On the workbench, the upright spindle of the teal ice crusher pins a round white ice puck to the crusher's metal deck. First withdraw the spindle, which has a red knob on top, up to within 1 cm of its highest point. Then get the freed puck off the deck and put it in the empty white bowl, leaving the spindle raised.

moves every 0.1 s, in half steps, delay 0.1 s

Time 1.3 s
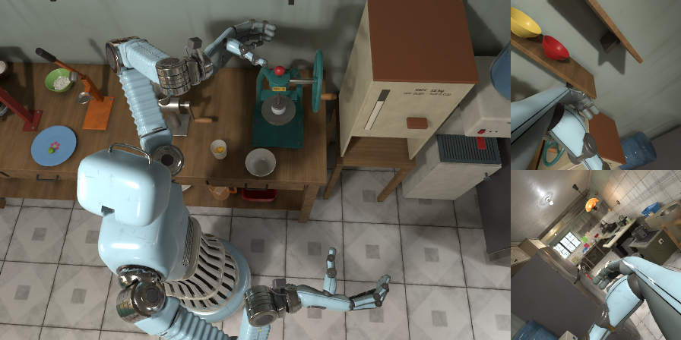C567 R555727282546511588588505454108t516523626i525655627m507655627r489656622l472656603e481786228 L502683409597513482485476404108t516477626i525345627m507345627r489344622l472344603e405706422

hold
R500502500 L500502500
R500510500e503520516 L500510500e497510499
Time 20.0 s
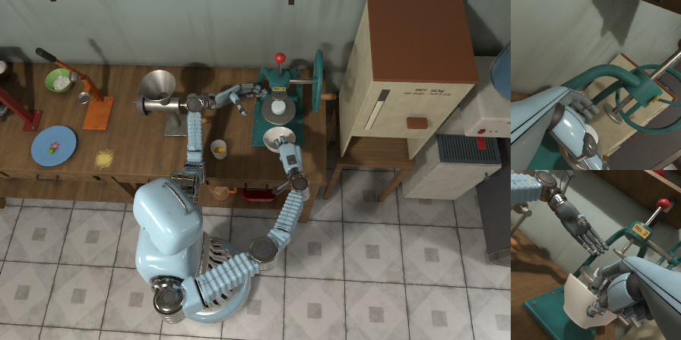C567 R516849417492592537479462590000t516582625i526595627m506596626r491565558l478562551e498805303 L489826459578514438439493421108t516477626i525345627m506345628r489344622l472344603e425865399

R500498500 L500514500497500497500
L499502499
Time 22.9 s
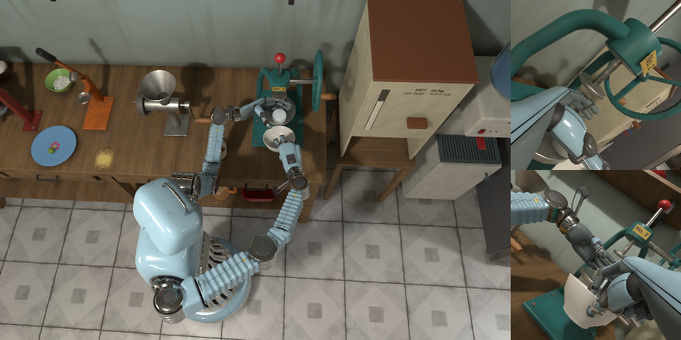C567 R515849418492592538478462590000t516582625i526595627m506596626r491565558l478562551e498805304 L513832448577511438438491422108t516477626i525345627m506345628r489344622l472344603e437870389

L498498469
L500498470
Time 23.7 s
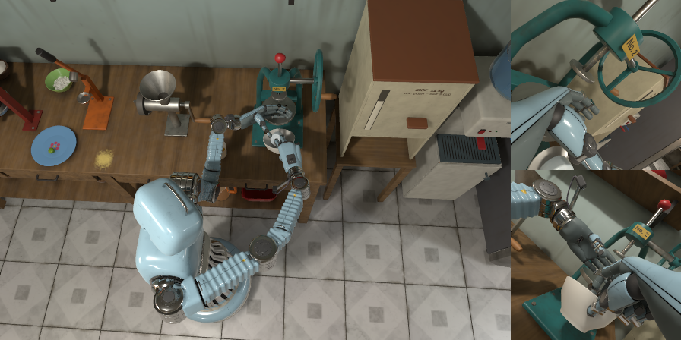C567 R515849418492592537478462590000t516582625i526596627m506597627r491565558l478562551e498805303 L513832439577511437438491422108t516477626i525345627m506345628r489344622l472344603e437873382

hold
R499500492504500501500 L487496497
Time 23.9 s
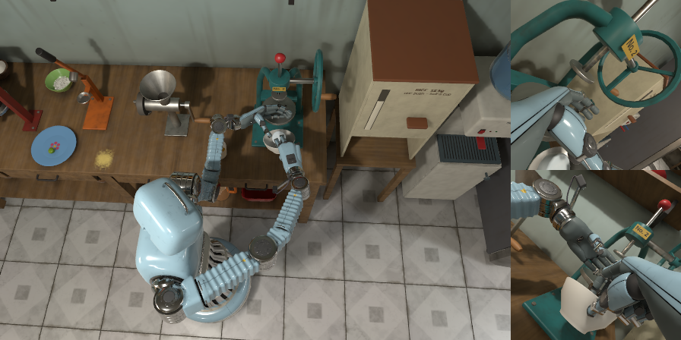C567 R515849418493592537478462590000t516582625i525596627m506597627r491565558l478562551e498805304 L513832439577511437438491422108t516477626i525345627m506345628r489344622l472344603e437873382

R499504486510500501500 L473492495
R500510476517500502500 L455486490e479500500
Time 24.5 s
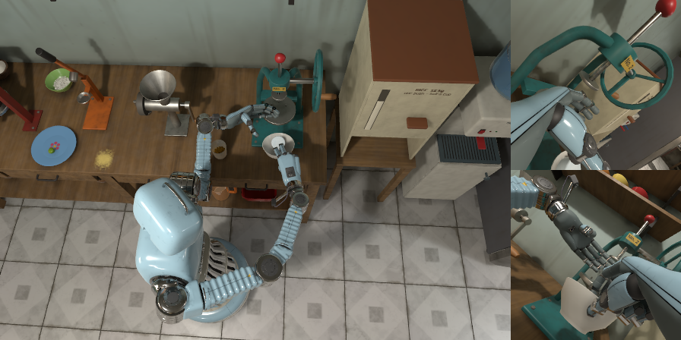C567 R514854410491583555481445581000t516582625i525596627m506597627r491565558l478562551e500818292 L498827437577511438438491422108t516477626i525345627m506345628r489344622l472344603e430873383

R449550470523516501500 L420472515e449486527
R438548480518518500500 L423472520e452482530
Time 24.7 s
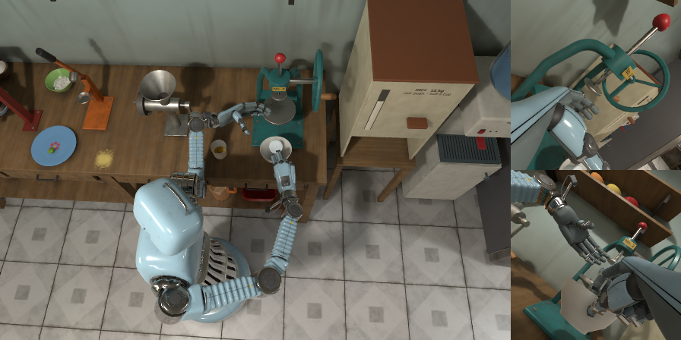C567 R510859407494578563486437576000t516582625i525596627m506597627r491565558l478562551e499828284 L490825438577511438438491422108t516477626i525345627m506345628r489344622l472344603e424872385

R435548485514520499500 L433474521e458482529
R437550487513520501500 L453480517e470486522
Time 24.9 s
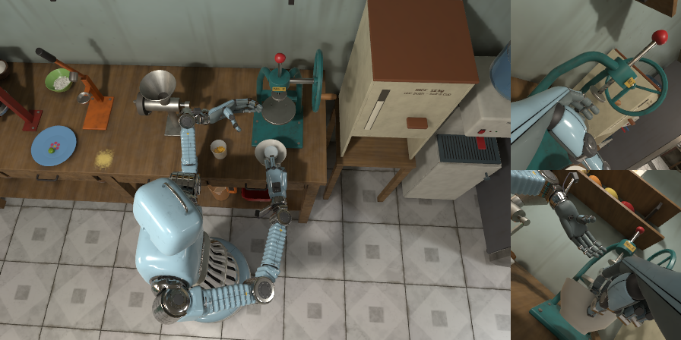C567 R503864405499573568492432573000t516582625i525596627m506597627r491565558l478562551e493841278 L481822441577511437438491422108t516477626i525345627m506345628r489344622l472344603e419870388

R440550487513518501500 L469488510e481490512
R453546490510514501500 L486494504e492496506
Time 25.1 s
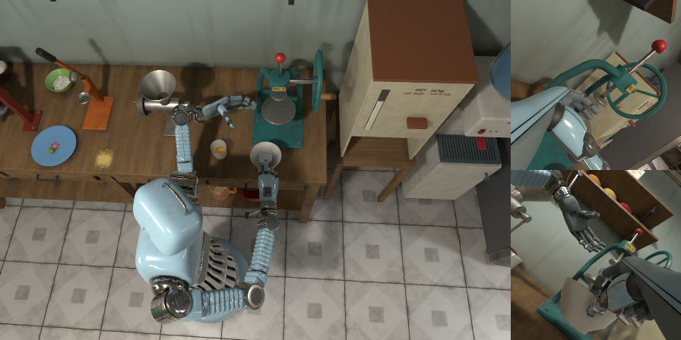C567 R496870404505570571498429570000t516582625i525596627m506597627r491565558l478562551e484852274 L477820443577511437438491422108t516477626i525345627m506345628r489344622l472344603e415868391

R468544493507508501500 L494498500
R484540497503504500500
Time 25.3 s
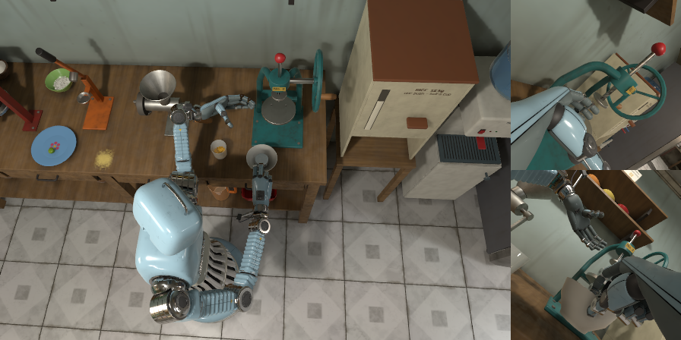C567 R492875403508568573501427568000t516582625i525596627m506597627r491565558l478562551e474861273 L475819443577511437438491422108t516477626i525345627m506345628r489344622l472344603e414868391

R494532498
R497526497
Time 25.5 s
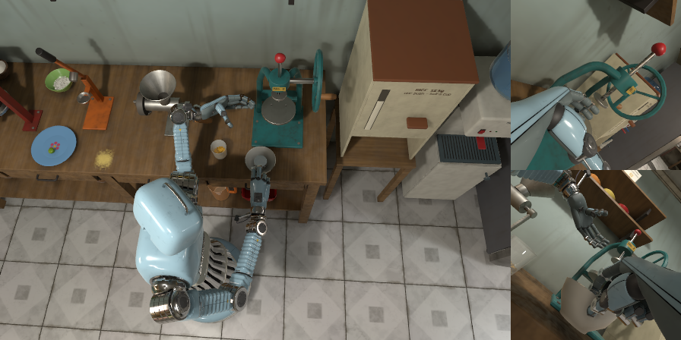C567 R491879403509567573502426568000t516582625i525596627m506597627r491565558l478562551e468864274 L475819443577511437438491422108t516477626i525345627m506345628r489344622l472344603e414868391

R499520499501500501500 L501500499
R500510500
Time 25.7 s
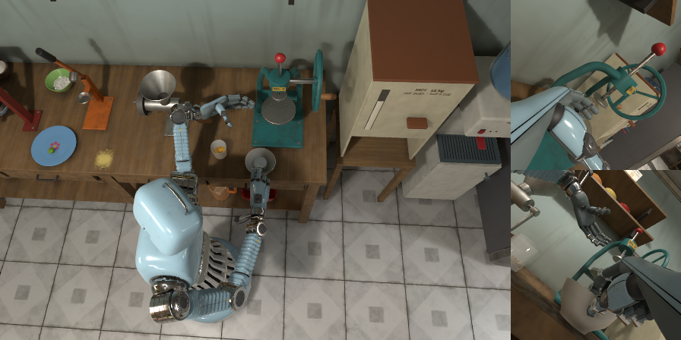C567 R491882403509567573502426568000t516582625i525596627m506597627r491565558l478562551e467865274 L475819443577511437438491422108t516477626i525345627m506345628r489344622l472344603e414868391

hold
hold
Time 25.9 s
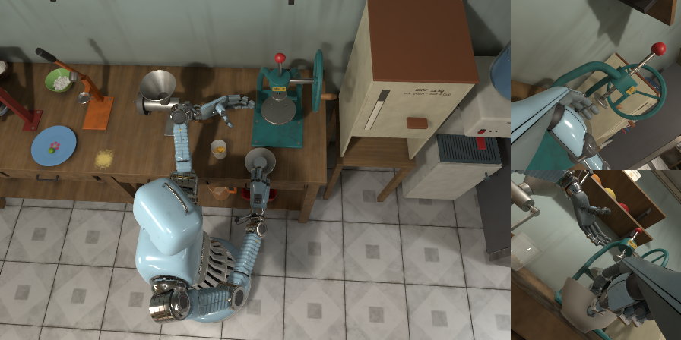C567 R491883403509567574502426567000t516582625i525596627m506597627r491565558l478562551e466866275 L475819443577511437438491422108t516477626i525345627m506345628r489344622l472344603e414868391

hold
Rt501512495i498491497m500492496
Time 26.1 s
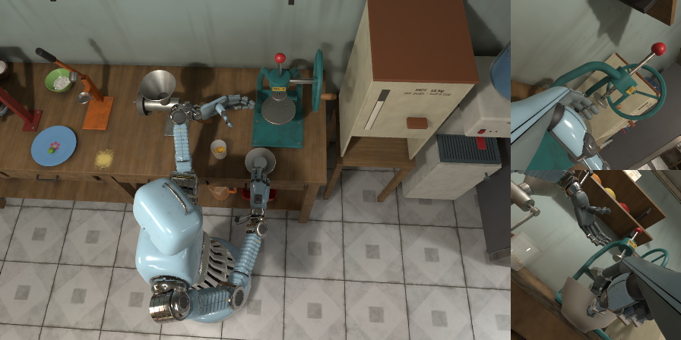C567 R491883403509567574502426567000t516582625i525596627m506597627r491565558l478562551e466866275 L476819443577511437438491422108t516477626i525345627m506345628r489344622l472344603e414868391

R500500497t500504499i499497499m500497499
Rt500499500i500501500m500501500e508496497
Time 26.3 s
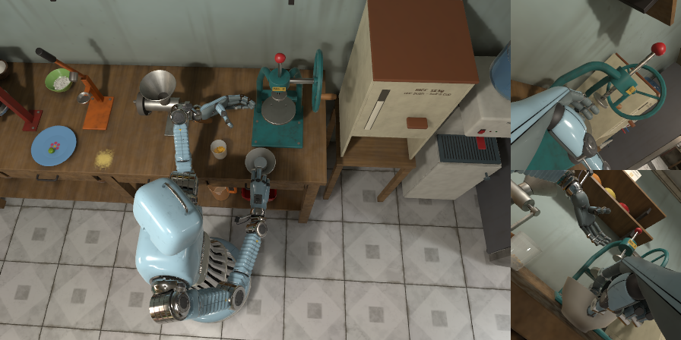C567 R491883403509567574502426567000t516582625i525596627m506597627r491565558l478562551e466866275 L476819443577511437438491422108t516477626i525345627m506345628r489344622l472344603e414868391

R499498499t500499500i500503500m499503500
Rt500495500i500505500m500505500
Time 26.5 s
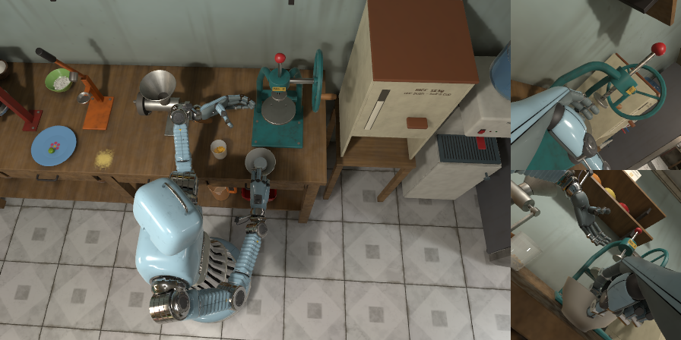C567 R491883403509567574502426567001t516581626i525598628m506598627r491565558l478562551e467865275 L476819443577511437438491422108t516477626i525345627m506345628r489344622l472344603e414868391

R498496496t500487503i501515500m500518500r500499506l501499505
R499488489t501479501i500521499m500521499r500499505l501499504
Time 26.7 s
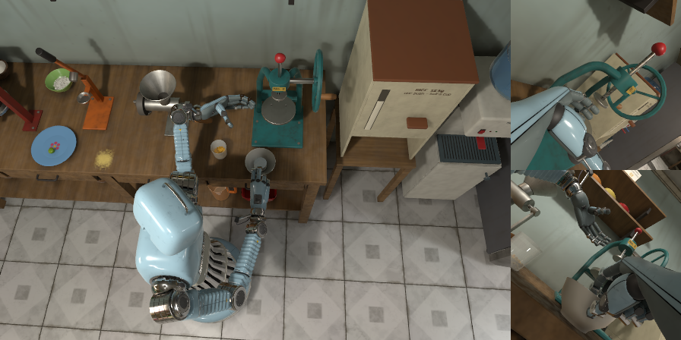C567 R490882403509567574502426567006t516579626i525601628m506601627r491565558l478562551e467865275 L476819443577511437438491422108t516477626i525345627m506345628r489344622l472344603e414868391

R497478482t501486501i501515500m500514500r500499509l501499508
R497468473t500491500i500506500m501504500r500500505l501500504
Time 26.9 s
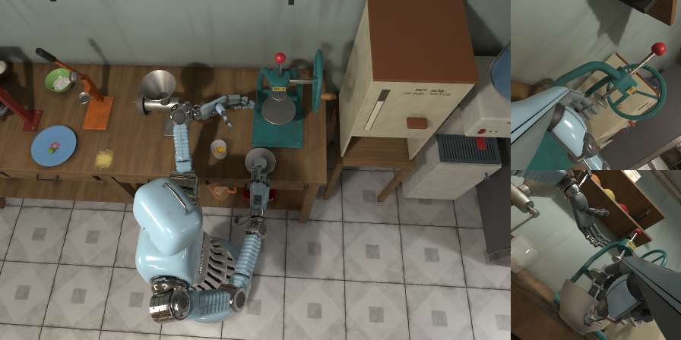C567 R490881401509567574502426567034t516566628i525616627m506617627r491564562l478561555e467865273 L476819443577511437438491422108t516477626i525345627m506345628r489344622l472344603e414868391

R495456469t500499500m501499500r499501504l501500502
R495440461t500499499i500499500r500500503l501500502
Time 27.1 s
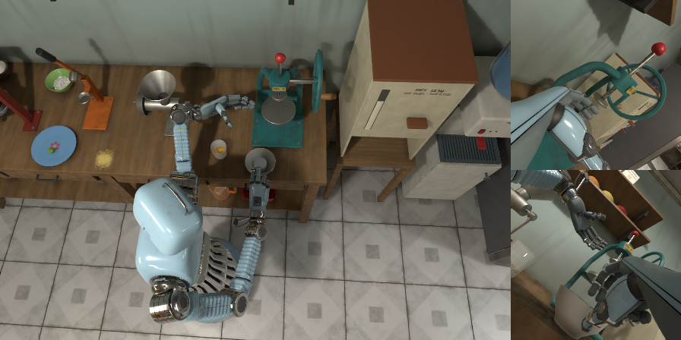C567 R490877398509567573502426567042t516560630i526618628m507618627r491564567l479561558e469865269 L476819443577511437438491422108t516477626i525345627m506345628r489344622l472344603e414868391

R494428452t500502498m500499500r500500503l501500502
R494428452l501500502
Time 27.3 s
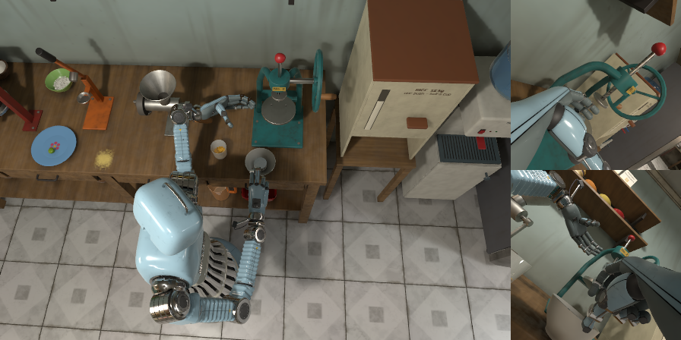C567 R489869393509567573502426567041t516560628i525618628m507618627r491564568l479561559e472863263 L476819443577511437438491422108t516477626i525345627m506345628r489344622l472344603e414868391

R495436461r500500502l501500502
R496454472l501500502
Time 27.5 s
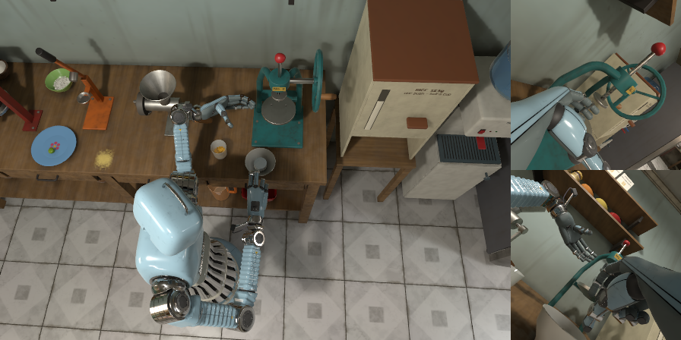C567 R489862388509567573502426567040t516561627i526618627m507617627r491564570l479561561e475860257 L476819443577511437438491422108t516477626i525345627m506345628r489344622l472344603e414868391

R497470482r500499502l501500502
R499484492
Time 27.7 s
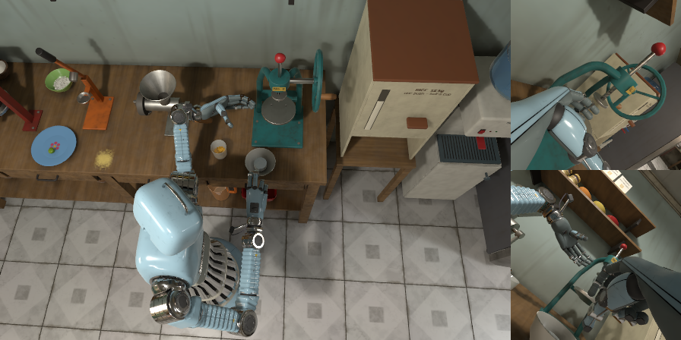C567 R488857385509567573502426567040t516561627i526618627m507617627r491564571l479560562e478858253 L476819443577511437438491422108t516477626i525345627m506345628r489344622l472344603e414868391

R500496497
hold
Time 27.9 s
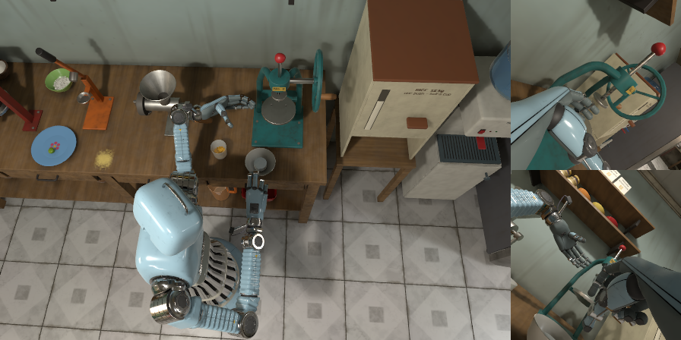C567 R488856385509567573502426567040t516561627i526618627m507617627r491563572l480560563e478857252 L476819443577511437438491422108t516477626i525345627m506345628r489344622l472344603e414868391

hold
hold
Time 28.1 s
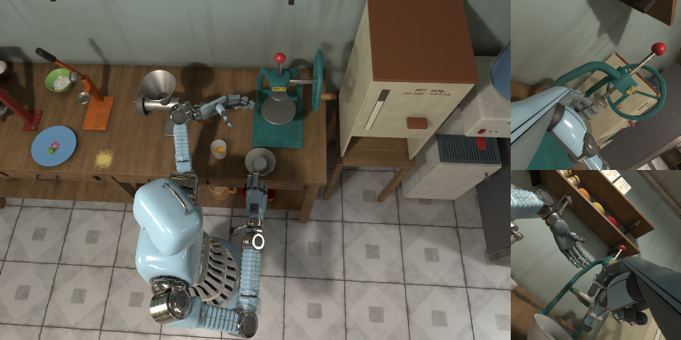C567 R488856385509567574502426567040t516561627i526618627m507617627r491563572l480560563e478857252 L476819443577511437438491422108t516477626i525345627m506345628r489344622l472344603e414868391

hold
hold
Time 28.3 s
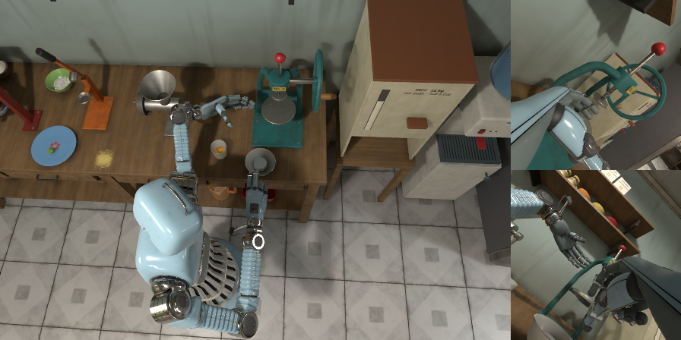C567 R488856385509567574502426567040t516561627i526618627m507617627r491563572l480560563e478857252 L476819443577511437438491422108t516477626i525345627m506345628r489344622l472344603e414868391

hold
hold
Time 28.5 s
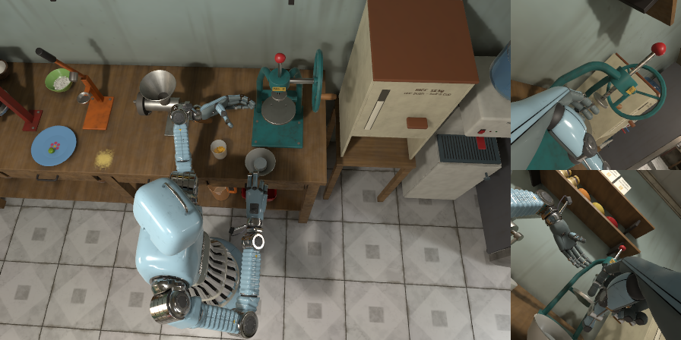C567 R488856385509567574502426567040t516561627i526618627m507617627r491563572l480560563e478857252 L476819443577511437438491422108t516477626i525345627m506345628r489344622l472344603e414868391

hold
hold
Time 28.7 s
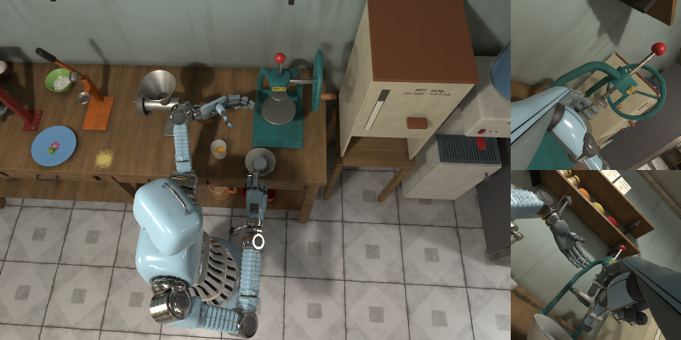C567 R488856385509567574502426567040t516561627i526618627m507617627r491563572l480560563e478857252 L476819443577511437438491422108t516477626i525345627m506345628r489344622l472344603e414868391

done
